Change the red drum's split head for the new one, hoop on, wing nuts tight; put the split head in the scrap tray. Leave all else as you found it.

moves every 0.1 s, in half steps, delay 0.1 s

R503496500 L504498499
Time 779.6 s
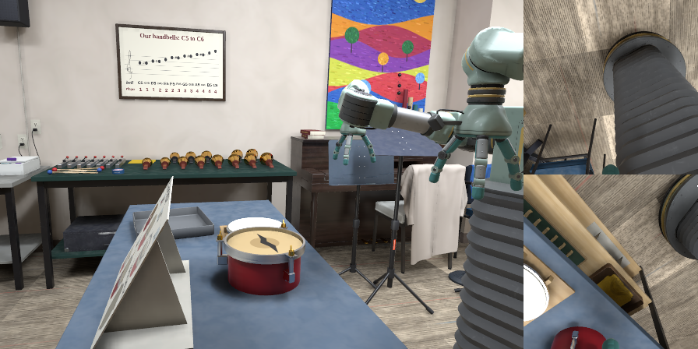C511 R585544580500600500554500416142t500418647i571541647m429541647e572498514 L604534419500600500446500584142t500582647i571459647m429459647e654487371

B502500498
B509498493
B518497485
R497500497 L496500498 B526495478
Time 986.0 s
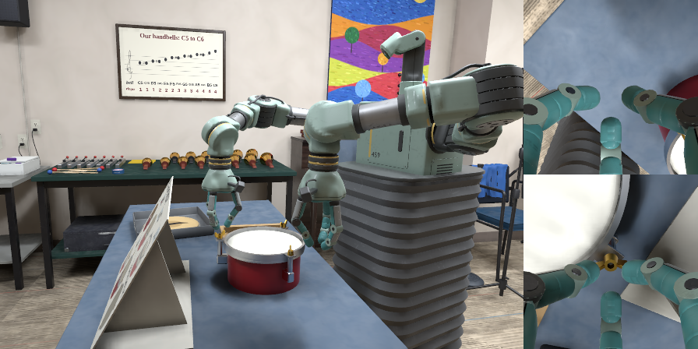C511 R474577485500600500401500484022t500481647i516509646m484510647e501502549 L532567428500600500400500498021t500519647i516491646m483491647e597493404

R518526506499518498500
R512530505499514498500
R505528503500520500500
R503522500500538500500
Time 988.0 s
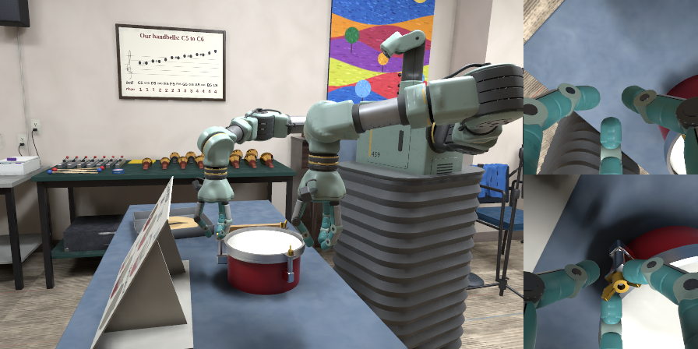C511 R472583485500600500599500515023t500481647i517510647m483510646e501513549 L532567428500600500400500498021t500519647i516491646m483491647e597493404

R505498515500664500500
R507498515502664499500m501497499
R510498512502664499500
R512496511500664500500
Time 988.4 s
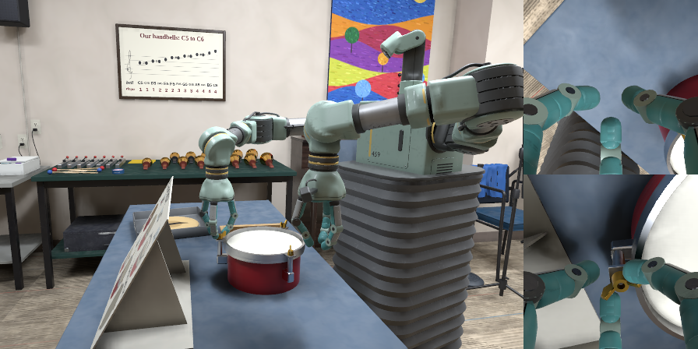C511 R472583487500600500574500433022t500481647i517510647m484509647e500517552 L532567428500600500400500498021t500519647i516491646m483491647e597493404

R512496508500664500500m501498499
R514496507500658500500
R511496504500634500500i498501500m501499499
R510496502500596500500
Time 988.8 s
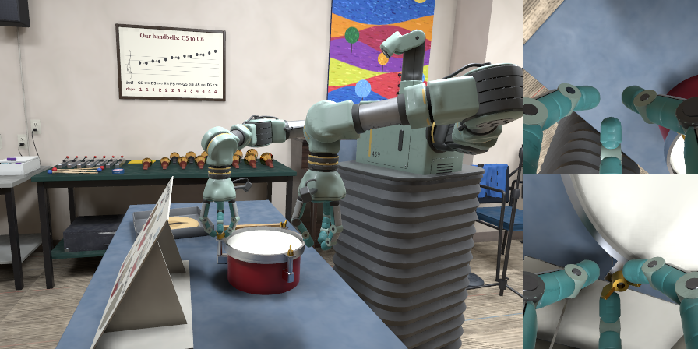C511 R474583488500600500496500400022t500481647i517510647m484509647e500520554 L532567428500600500400500498021t500519647i516491646m483491647e597493404

R507496502500524500500
R504494502500454500500i497501499
R504482502500396500500
R503468503500362500500i499500499
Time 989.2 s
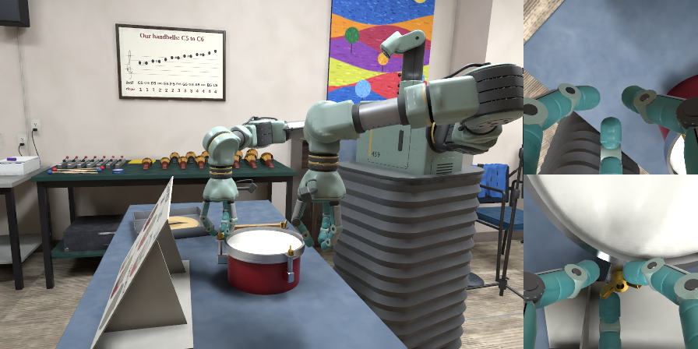C511 R475583488500600500484500401021t500481647i516511647m484508646e500521554 L532567428500600500400500498021t500519647i516491646m483491647e597493404

R504462502500348500500i501499500m500501500
R501462502500342500500
R500472500499340498500m499502501
R500482500499338498500
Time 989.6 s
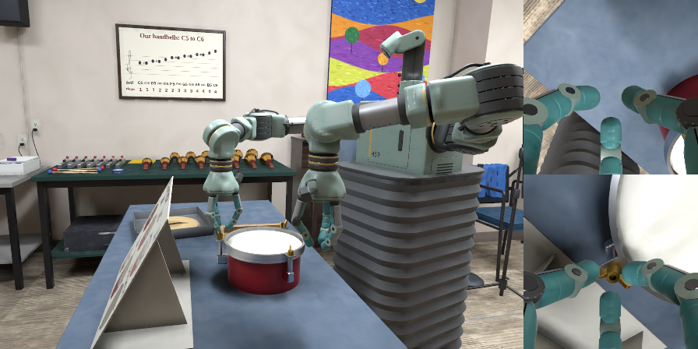C511 R475578487500600500561500421021t500481647i516510646m484509646e499514554 L532567428500600500400500498021t500519647i516491646m483491647e597493404

R500492500499338498500
R500496500498338501500
R501496502498338501500
R503496500498338501500
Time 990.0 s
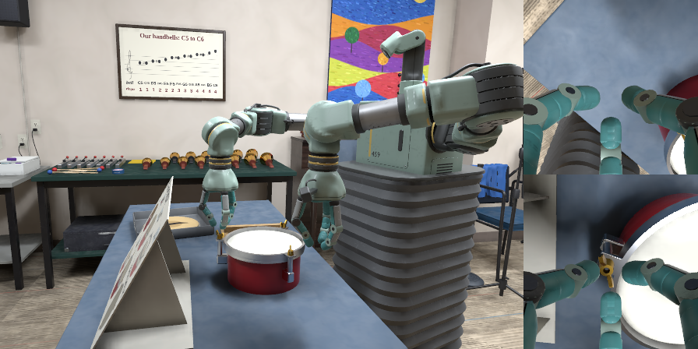C511 R475577487501600500600499496022t500481647i516510646m484510647e500510553 L532567428500600500400500498021t500519647i516491646m483491647e597493404

R503496500500338500500
R501498502500338500500
R500498500500338500500
R500498500498338501500
